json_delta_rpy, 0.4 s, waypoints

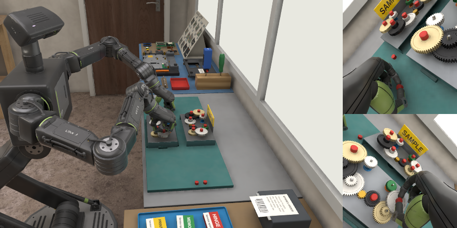R 488 -75 59, -1 0 -100, 99 17 -1, 2, tips 18 34 106, 20 57 108, 7 45 63, -10 43 56, -22 42 51. L 513 171 9, -1 0 -100, -94 34 1, 2, tips 17 -34 106, 18 -57 108, 7 -44 66, -10 -40 59, -21 -40 53. Base. Camera 401 -1081 715, 10 87 -49, 99 -10 2

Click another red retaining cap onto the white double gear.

{"right": {"position": {"x": 0.0, "y": 0.0, "z": -6.7}, "grip": 0.00, "thumb": {"thumb_x": 2.3, "thumb_y": 20.0, "thumb_z": -10.9}, "index": {"index_x": 3.6, "index_y": -20.3, "index_z": -14.1}, "middle": {"middle_x": 0.0, "middle_y": 0.0, "middle_z": 0.3}, "ring": {"ring_x": 0.0, "ring_y": 0.0, "ring_z": 0.8}, "little": {"little_x": 0.5, "little_y": -0.3, "little_z": 0.4}}, "left": {"position": {"x": -0.3, "y": 0.1, "z": 0.0}, "grip": 0.00, "thumb": {"thumb_x": 1.0, "thumb_y": -2.0, "thumb_z": -1.0}, "index": {"index_x": 1.0, "index_y": 3.0, "index_z": -2.0}, "middle": {"middle_x": 0.0, "middle_y": -1.0, "middle_z": -0.6}, "ring": {"ring_x": 0.0, "ring_y": -2.2, "ring_z": -0.4}, "little": {"little_x": -0.1, "little_y": -1.2, "little_z": -0.4}}, "base": {"forward": 0.1, "left": 0.2, "turn_left": 0.0}}
